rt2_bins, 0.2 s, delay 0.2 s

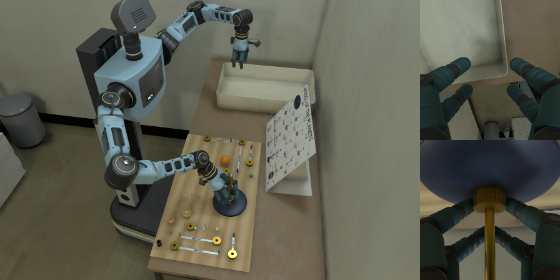R 554 -231 50, 68 -1 -73, 1 100 0, 27, tips 18 -22 131, 19 21 131, -19 5 126, -19 -6 126. L 387 371 272, 0 0 -100, 0 -100 0, 43, tips 19 30 131, 19 -29 131, -19 -29 131, -19 29 131. Base. Camera 738 -1008 1175, -24 66 -71, 94 34 0

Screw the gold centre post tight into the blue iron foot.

0 128 128 128 128 128 128 144 128 121 128 128 134 128 128 141 131 128 115 131 128 128 128 128 128 128 157 128 128 128 128 128 128 128 128 128 128 128 128 128 128 128
